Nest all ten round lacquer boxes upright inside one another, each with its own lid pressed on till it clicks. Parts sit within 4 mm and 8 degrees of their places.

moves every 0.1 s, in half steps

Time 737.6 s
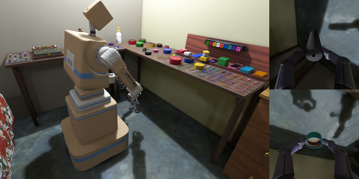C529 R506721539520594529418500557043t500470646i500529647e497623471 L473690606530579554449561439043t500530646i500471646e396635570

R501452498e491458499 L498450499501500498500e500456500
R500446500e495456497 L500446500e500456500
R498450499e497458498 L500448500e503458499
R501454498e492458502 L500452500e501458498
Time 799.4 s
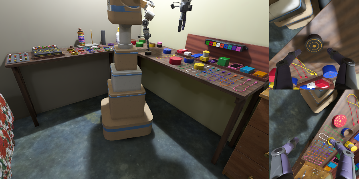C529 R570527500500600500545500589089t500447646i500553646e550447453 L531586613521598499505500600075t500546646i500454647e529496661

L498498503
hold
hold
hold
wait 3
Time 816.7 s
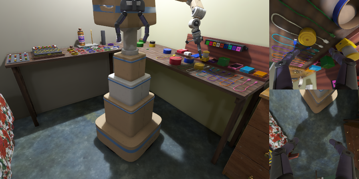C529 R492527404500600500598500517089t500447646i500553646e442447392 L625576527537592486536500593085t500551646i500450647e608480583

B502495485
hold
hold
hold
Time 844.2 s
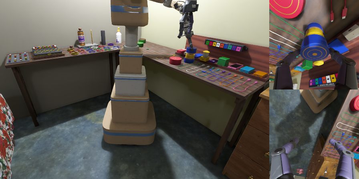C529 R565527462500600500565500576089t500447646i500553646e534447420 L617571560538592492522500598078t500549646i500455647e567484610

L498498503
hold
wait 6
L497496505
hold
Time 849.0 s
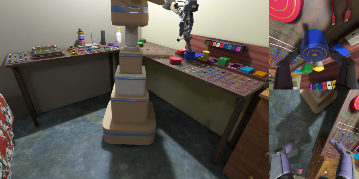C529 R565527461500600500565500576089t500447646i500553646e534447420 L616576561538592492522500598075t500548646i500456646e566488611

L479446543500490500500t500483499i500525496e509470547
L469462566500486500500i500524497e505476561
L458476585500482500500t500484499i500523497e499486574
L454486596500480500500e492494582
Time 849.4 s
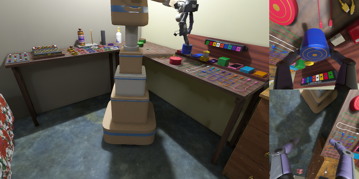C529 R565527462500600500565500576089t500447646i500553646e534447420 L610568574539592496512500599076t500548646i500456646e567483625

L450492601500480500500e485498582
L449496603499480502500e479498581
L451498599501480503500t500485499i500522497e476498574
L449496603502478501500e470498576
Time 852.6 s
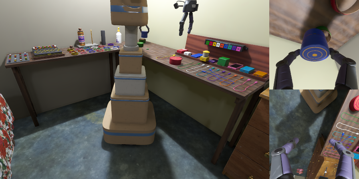C529 R565527462500600500565500576089t500447646i500553646e534447420 L528566746517592535411500545076t500548646i500456646e483469689

L476500544502490501500
L481502535503492499500
L488504523501494498500
L493504512
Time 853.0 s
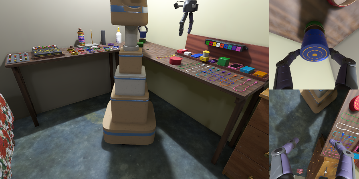C529 R565527462500600500565500576089t500447646i500553646e534447420 L524568754515592536408500539076t500548646i500456646e488471690

L496500502
L497496498502500501500
hold
hold
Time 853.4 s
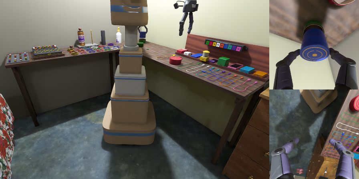C529 R565527462500600500565500576089t500447646i500553646e534447420 L524568755515592536408500539076t500548646i500456646e489471690

hold
hold
L498494496
L497496493
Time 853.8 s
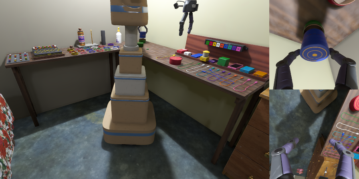C529 R565527462500600500565500576089t500447646i500553646e534447420 L524568755515592536408499539076t500548646i500456646e489471690

L497496493
hold
hold
hold
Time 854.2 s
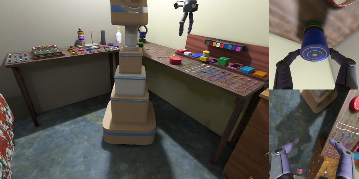C529 R565527462500600500565500576089t500447646i500553646e534447420 L523569754515592536408499539076t500548646i500456646e489471690

hold
hold
hold
hold
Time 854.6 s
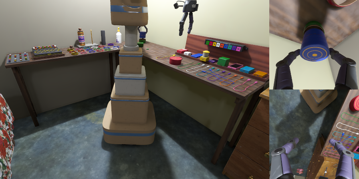C529 R565527462500600500565500576089t500447646i500553646e534447420 L523569754515592536408499539076t500548646i500456646e489471690

L499506497
L499518497498500499500
L498516499
L499512497
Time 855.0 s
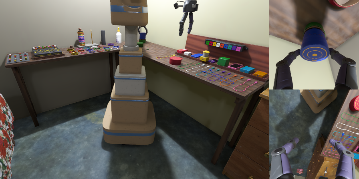C529 R565527462500600500565500576089t500447646i500553646e534447420 L524572754515592535408500539076t500548646i500456646e491472690

L499516497
L499522497
L498522499
L497522498
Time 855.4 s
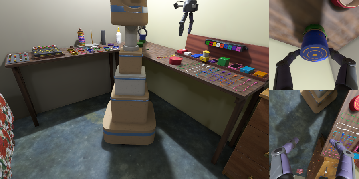C529 R565527462500600500565500576089t500447646i500553646e534447420 L524578754515592535408500539076t500548646i500456646e496475690

L498524496
L499522497
L499516497
L497508498
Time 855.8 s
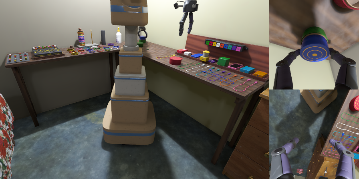C529 R565527462500600500565500576089t500447646i500553646e534447420 L524584754515592535408500539076t500548646i500456646e502478690

hold
L497496498
hold
hold
L498498499t500493500i500511499
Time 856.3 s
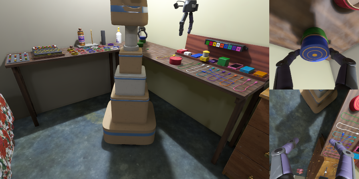C529 R565527462500600500565500576089t500447646i500553646e534447420 L524584754515592535408500539076t500548646i500456646e502479690

L498498499500498500500t500501500i500500501
Lt500502500i500498500
Lt500504500i500496500
L498494499t500510500i500489500
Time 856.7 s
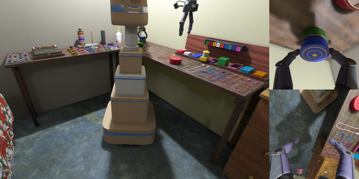C529 R565527462500600500565500576089t500447646i500553646e534447420 L524584754515592535408500538081t500550646i500453646e503479690

L498488496t500511500i500486500
L498480496t500507500i500490500
L498470496t500502500i500496500
L495458485e453466504
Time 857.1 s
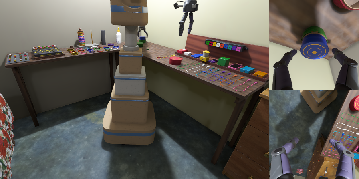C529 R565527462500600500565500576089t500447646i500553646e534447420 L524581754515592535408500538103t500560646i500441647e499476690

L492450467e440454503
Re502498504 L485460440500502500500e436452498
L482482414e439460493
L479498400
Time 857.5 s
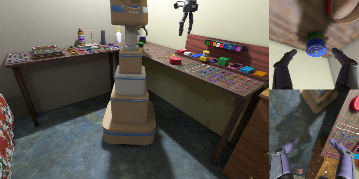C529 R565527462500600500565500576089t500447646i500553646e534447420 L521574742515592536408500539102t500560646i500441647e485467690

L477510395
L476516394
L476516397
L477518399
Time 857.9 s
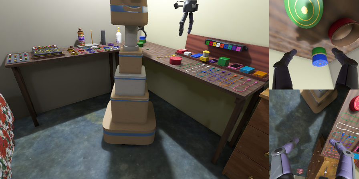C529 R565527462500600500565500576089t500447646i500553646e534447421 L516577719515592536408500539102t500560646i500441647e478463688

L481518409500500500500
L482518421e502510501
L485516440e508516502
L491514462e514512504
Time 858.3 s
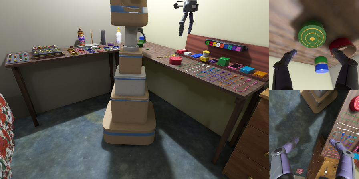C529 R565527462500600500565500576089t500447646i500553646e534447421 L513581702515592536408500539102t500560646i500441647e479465688

L492514479e520506505
L495508490e519502504
Le506502501
hold
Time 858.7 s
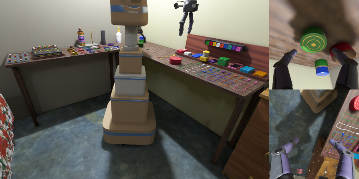C529 R565527462500600500565500576089t500447646i500553646e534447420 L512583699515592536408500539102t500560646i500441647e482466689

hold
hold
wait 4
L500498500
hold
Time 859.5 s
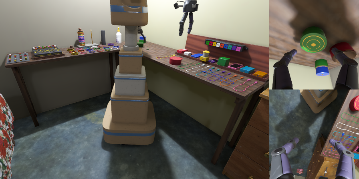C529 R565527462500600500565500576089t500447646i500553646e534447420 L512583699515592536408500539102t500560646i500441647e482466689

hold
hold
L499512497
L500526496e539520505
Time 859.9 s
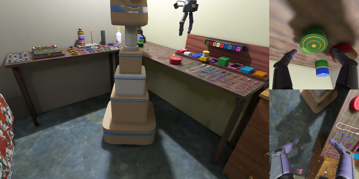C529 R565527462500600500565500576089t500447646i500553646e534447420 L513586699515592536408500539102t500560646i500441647e483467689

L499532497e548526506
L499530497e541524506
L499522497e528516503
L497512498e518512501
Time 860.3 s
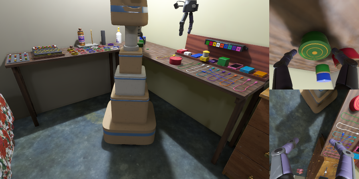C529 R565527462500600500565500576089t500447646i500553646e534447420 L513592699515592536408500539102t500560646i500441647e492472690

hold
hold
hold
Lt500486500i500512500
L498498499
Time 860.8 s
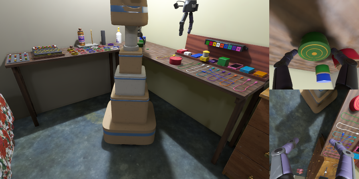C529 R565527462500600500565500576089t500447646i500553646e534447420 L513592699515592536408500539090t500553646i500446647e493472690

Li500511500
Lt500505500i500501500
Lt500503501i500505501
hold
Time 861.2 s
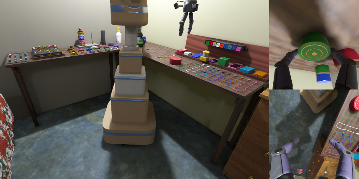C529 R565527462500600500565500576089t500447646i500553646e534447420 L513592699515592536408500539089t500554646i500449647e493472690

L498490499t500497500i500507500
L498480499t500496500
L499464502t500495500
L500444507i500505500
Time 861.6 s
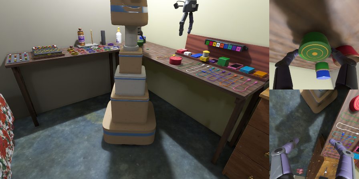C529 R565527462500600500565500576089t500447646i500553646e534447420 L513587700515592536408500539087t500554646i500450647e490469690

L503430523
L507422542
L511432563
L513450578
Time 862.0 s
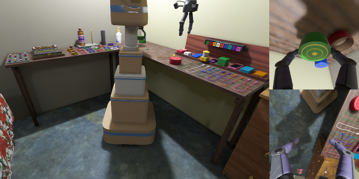C529 R565527462500600500565500576089t500447646i500553646e534447420 L515572711515592536408500539087t500553646i500450647e479457687

L517462592
L518472593
L518478593
L517478595
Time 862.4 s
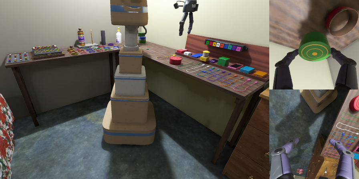C529 R565527462500600500565500576089t500447646i500553646e534447420 L519567732515592535408500539087t500553646i500450647e480457688

L517480592
L515486587
L514494577
L509504562
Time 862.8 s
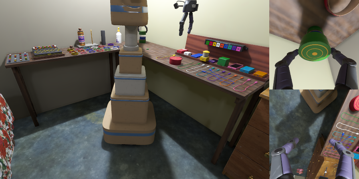C529 R565527462500600500565500576089t500447646i500553646e534447420 L523565750515592535408500539087t500553646i500450647e487462690

L505510543
L502512520
L501510505
hold
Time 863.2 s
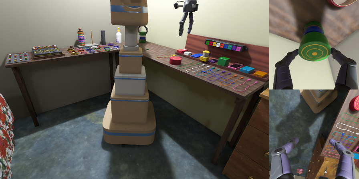C529 R565527462500600500565500576089t500447646i500553646e534447420 L523569754515592535408500539087t500553646i500450647e492468690

L498498499
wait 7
L497496498
hold
hold
hold
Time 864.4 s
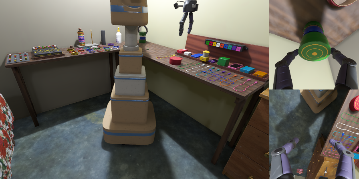C529 R565527462500600500565500576089t500447646i500553646e534447420 L523569754515592536408500539087t500553646i500450647e492468690

L499504497
L500512496
L500516496
L499516497
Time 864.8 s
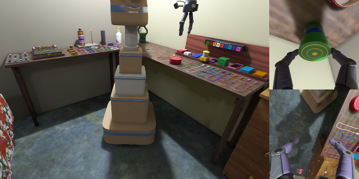C529 R565527462500600500565500576089t500447646i500553646e534447420 L524572754515592536408500539087t500553646i500450647e494469690

L497520498
L497526498500500500500
L499530497
L498528499
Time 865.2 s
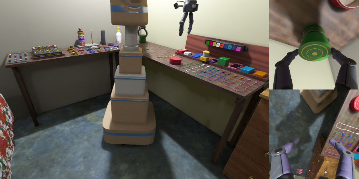C529 R565527462500600500565500576089t500447646i500553646e534447420 L524579754515592535408500539087t500553646i500450647e497474690

L498518499
L499506497
L498502496
L497502498
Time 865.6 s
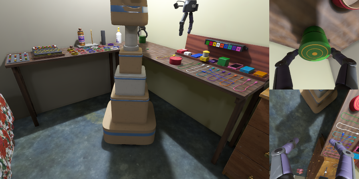C529 R565527462500600500565500576089t500447646i500553646e534447420 L524581754515592535408500539087t500553646i500450647e499476690

L498500499
hold
hold
L498500499t500493500i500510500
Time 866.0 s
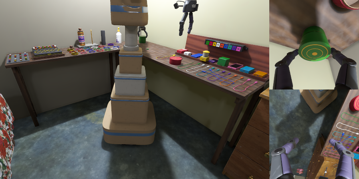C529 R565527462500600500565500576089t500447646i500553646e534447420 L524582754515592536408500539087t500553646i500450647e499477690

L498506499t500481499i500526497
L498510496t500469497i500544491
L498512496t500463494i500552486
L499516497t500464494
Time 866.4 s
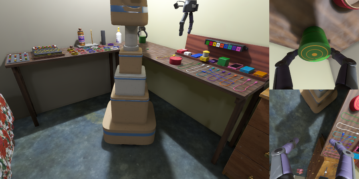C529 R565527462500600500565500576089t500447646i500553646e534447420 L524583754515592536408500539083t500551646i500451646e500478690

L499520497t500463494i500553485
Lt500463493
hold
hold
L499508497t500469496i500546490
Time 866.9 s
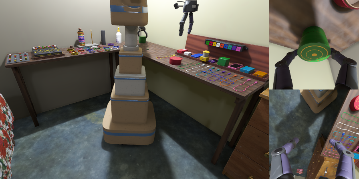C529 R565527461500600500565500576089t500447646i500553646e534447421 L523583754515592537408500539083t500550645i500451646e501479690

L499494497t500473497i500541492
L499472497t500475498i500537494
L498448496t500477499i500534495
L491430495t500479499i500532496
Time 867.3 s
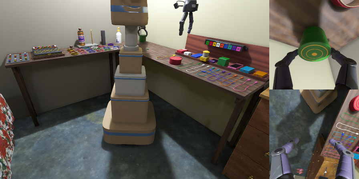C529 R565527462500600500565500576089t500447646i500553646e534447420 L523576754515592536408500539084t500552646i500451646e497474690

L485428486t500479499i500530496
L468438476t500480499i500529497e444452496
L449454464i500528497
L431468451t500481499i500527497
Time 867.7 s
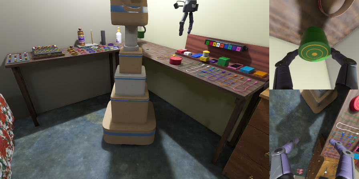C529 R565527462500600500565500576089t500447646i500553646e534447420 L515565748515592536408500539084t500552646i500451646e485462689

L422478443
L424486444
L430490450
L440494456t500482499i500526497
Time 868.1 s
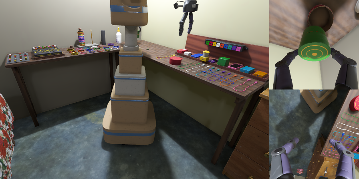C529 R565527462500600500565500576089t500447646i500553646e534447420 L499563737515592536408500539084t500552646i500451646e473453685

L447496461
L459500471
L465502476497500501500
L477504484
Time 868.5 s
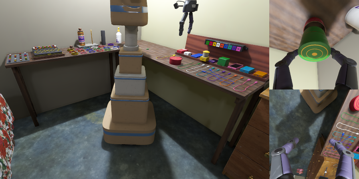C529 R565527462500600500565500576089t500447646i500553646e534447420 L491564731515593535408500539084t500552646i500451646e467450682

L486504489
hold
hold
hold
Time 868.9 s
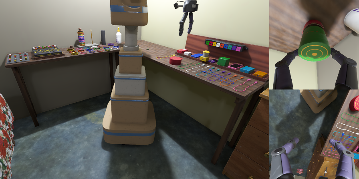C529 R565527462500600500565500576089t500447646i500553646e534447420 L490565730515593535408500539084t500552646i500451646e467450682

hold
hold
hold
hold
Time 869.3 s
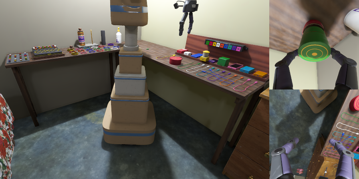C529 R565527462500600500565500576089t500447646i500553646e534447420 L490565730515593535408500539084t500552646i500451646e467450682

hold
hold
hold
hold
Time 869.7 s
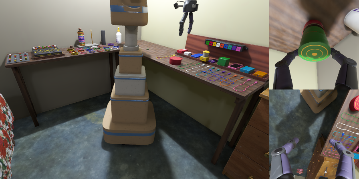C529 R565527462500600500565500576089t500447646i500553646e534447420 L490565730515593535408500539084t500552646i500451646e467450682

L498508499
L499520497
L499518497
L497514498
